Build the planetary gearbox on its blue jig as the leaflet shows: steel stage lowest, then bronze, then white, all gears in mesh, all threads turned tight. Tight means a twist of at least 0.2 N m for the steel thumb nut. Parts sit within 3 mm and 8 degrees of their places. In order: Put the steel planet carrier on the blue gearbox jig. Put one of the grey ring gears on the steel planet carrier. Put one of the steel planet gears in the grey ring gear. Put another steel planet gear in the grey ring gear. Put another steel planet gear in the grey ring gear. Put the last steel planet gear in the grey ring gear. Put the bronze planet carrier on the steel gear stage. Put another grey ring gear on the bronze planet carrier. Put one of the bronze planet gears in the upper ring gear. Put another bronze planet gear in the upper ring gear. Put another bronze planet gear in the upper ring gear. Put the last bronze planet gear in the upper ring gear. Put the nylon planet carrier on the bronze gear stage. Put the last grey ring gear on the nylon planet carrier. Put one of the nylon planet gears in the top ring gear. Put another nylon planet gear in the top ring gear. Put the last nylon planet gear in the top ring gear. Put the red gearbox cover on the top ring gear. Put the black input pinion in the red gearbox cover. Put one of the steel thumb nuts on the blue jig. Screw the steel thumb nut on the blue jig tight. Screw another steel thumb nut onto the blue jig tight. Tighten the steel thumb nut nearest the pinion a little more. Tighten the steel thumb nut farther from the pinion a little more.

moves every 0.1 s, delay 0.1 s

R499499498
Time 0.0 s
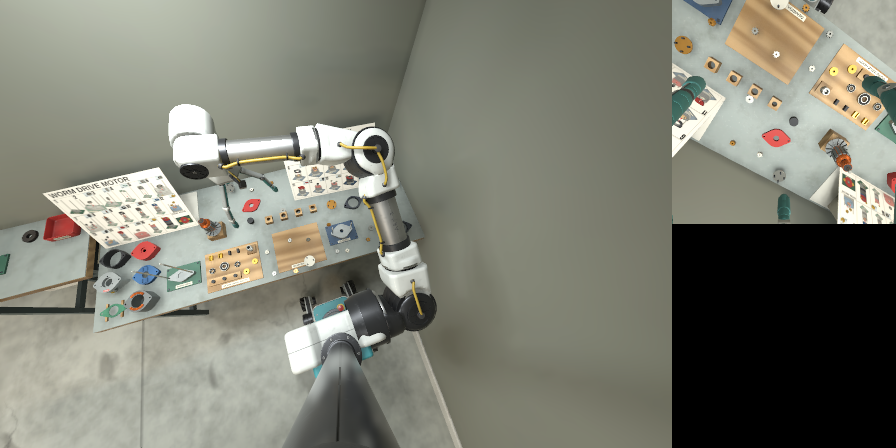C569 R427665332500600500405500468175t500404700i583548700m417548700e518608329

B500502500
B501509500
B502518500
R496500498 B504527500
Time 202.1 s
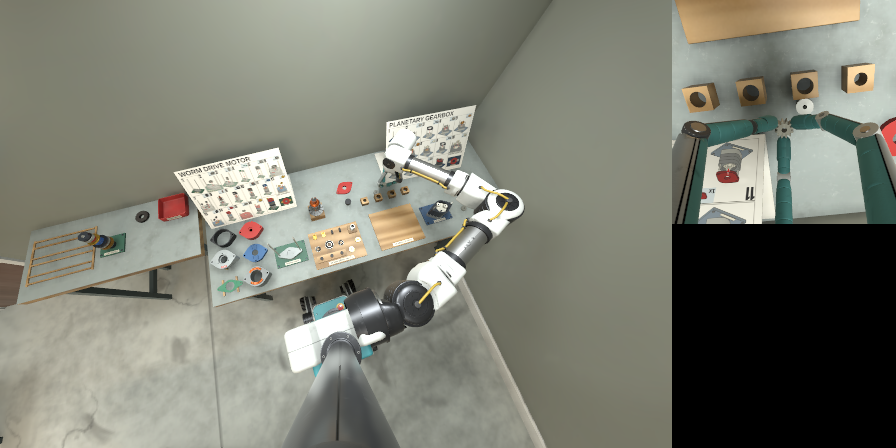C569 R560735386499600504407497536016t500486700i512508700m487507700e618653311

R564486463500497499500
R564486463500497499500
R563486464500497499500e526512444
R564486464e522513445
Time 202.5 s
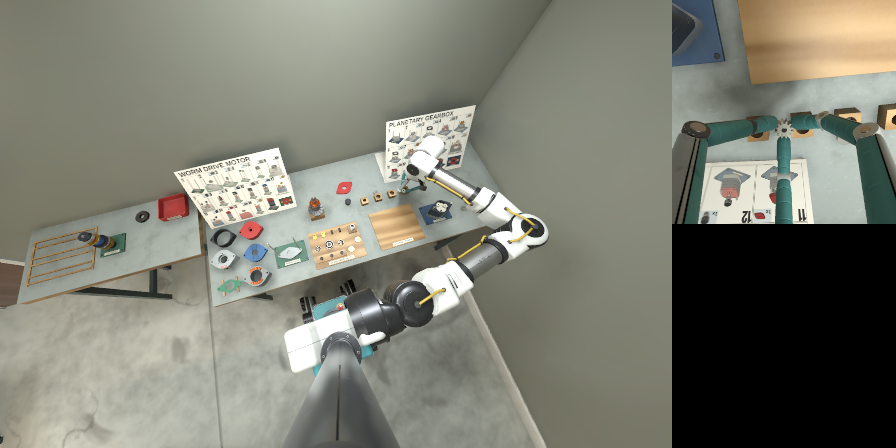C569 R580732375498600504405497533016t500486700i512508700m487507700e630655293

R563486464499498500500e518514446
R562488464499498500500e514514449
R559490465499497499500
R552496470
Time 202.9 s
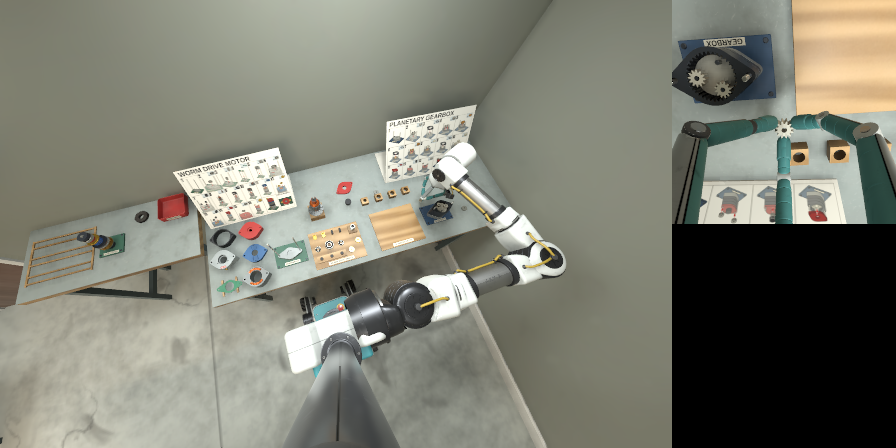C569 R601727363498600504405497530016t500486700i512508700m487507700e637659275

R543501475500498499500
R534508480
R525513485
R516517490
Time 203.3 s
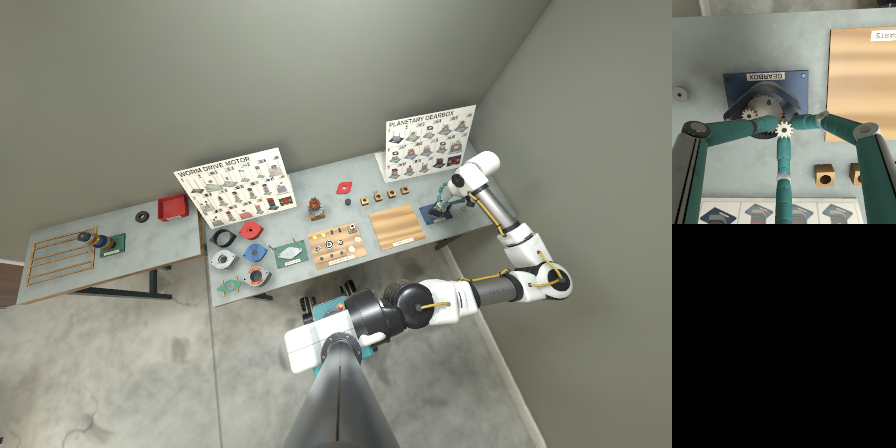C569 R615727355499600503404498528016t500486700i512508700m487507700e639662263

R508517495
R502512497i495496498m505495497
R500506498
R499501498500499500500
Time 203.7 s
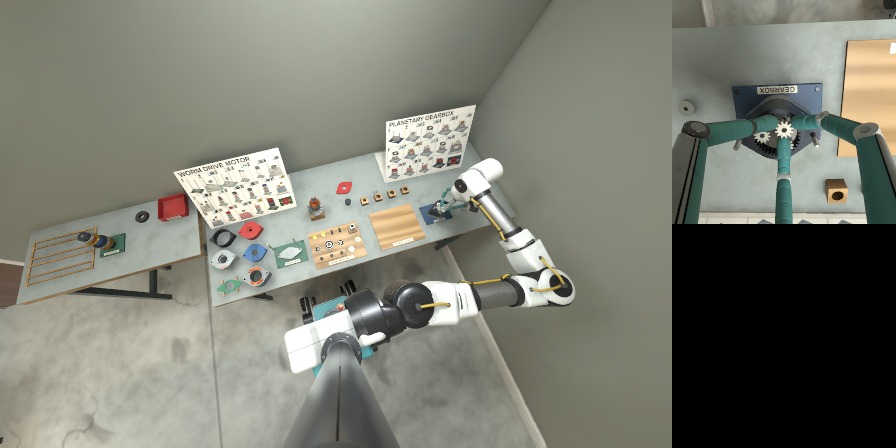C569 R620732353499600503404498528016t500486700i512507700m487507700e639662260

hold
R499499499
R499499499500500500500
hold
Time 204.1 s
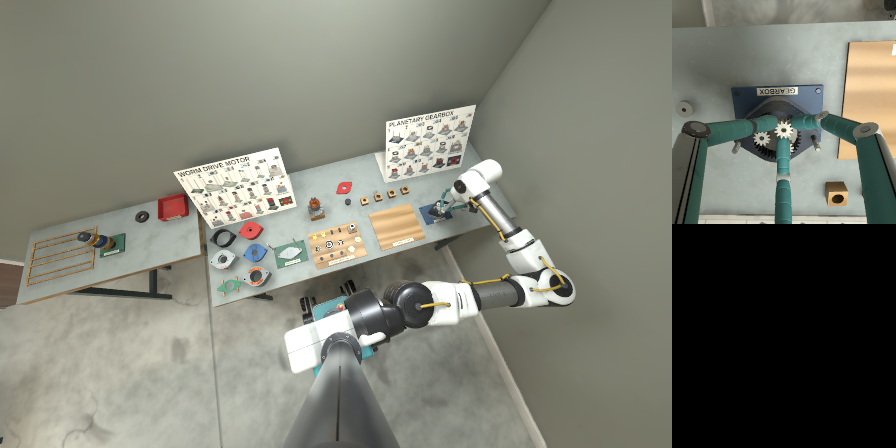C569 R620733353499600503404498527015t500486700i512507699m487506699e639662260

hold
R499499500498499498500
R498500500496499497500
R498501501
R498502500m505497498
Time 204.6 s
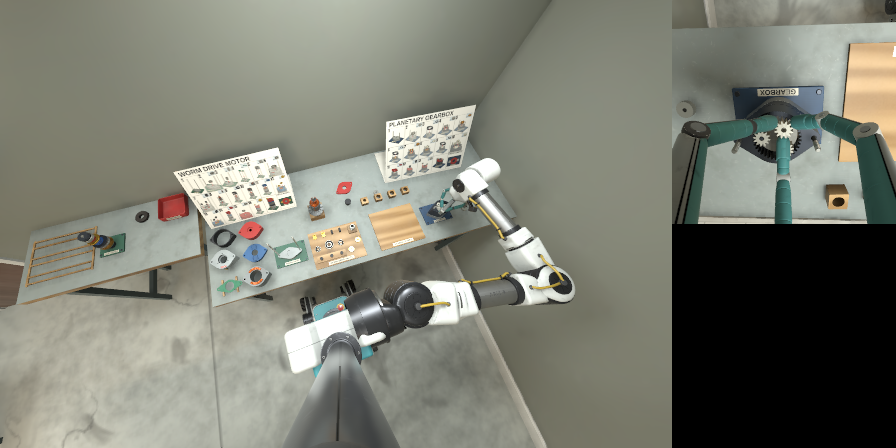C569 R620734353501600501404500526015t500486700i512507699m487506699e639661261

hold
Rt500503499i496497499m504498499
Rt500501500i499499500m502499500
Rt500499500i501500500m499500500
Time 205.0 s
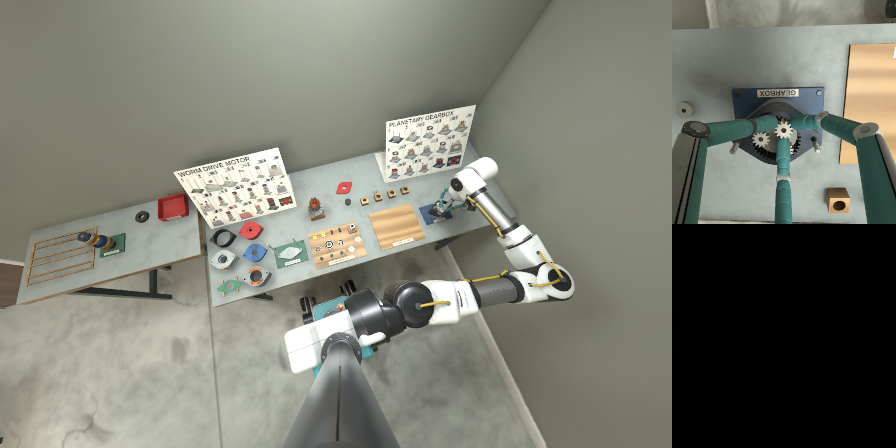C569 R620734353501600500404501526016t500486700i512507699m487507699e639661263

Rt500499500i502501500m499500500
Rt500498499i503501500m499501499
Rt500497500i503502501m498501500
Rt500496500i504502501m497502500
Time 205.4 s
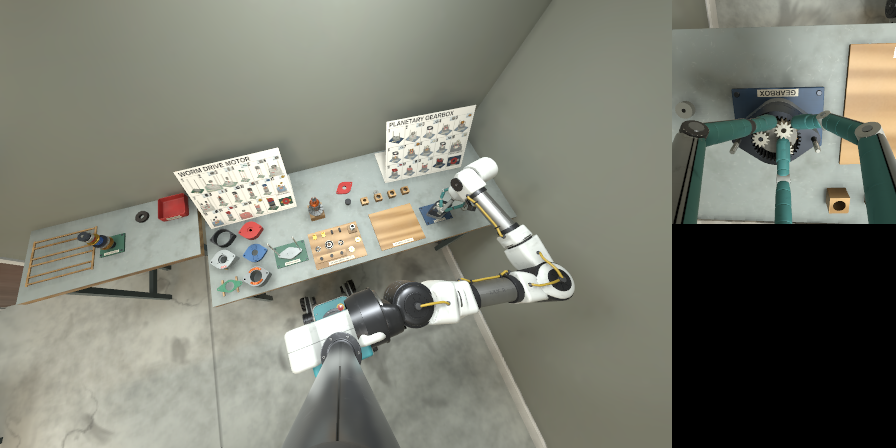C569 R620734353501600499404501526019t500484699i513508699m485507699e639661263

Rt500497500i505502501m498501500
Rt500497500i505503501
Rt500499500i505503501
hold
Rt500501500i504502501
